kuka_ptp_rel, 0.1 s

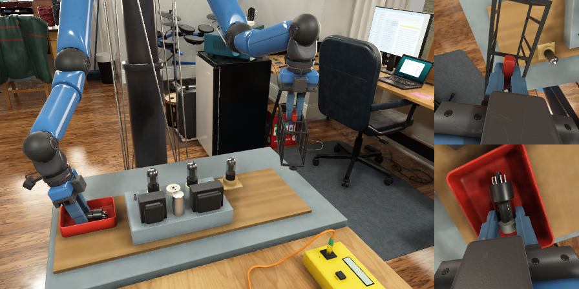R joints 20 31 43 17 -76 -99, 578 -335 33, 7 27 -96, 96 -27 0, 29. L joints 3 46 64 0 -110 -31, 676 244 283, 0 0 -100, -47 -88 0, 14. Torso joints 817. Base. Camera 1378 -296 634, -81 36 -46, 40 92 2

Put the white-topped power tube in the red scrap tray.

R: PTP_REL {A1 -0.01, A2 -0.13, A3 0.28, A4 -0.01, A5 -0.12, A6 0.04}
R: GRIP(43.6)
L: PTP_REL {A1 0.03, A2 -0.07, A3 0.16, A4 0.01, A5 -0.08, A6 -0.02}
L: GRIP(0.0)
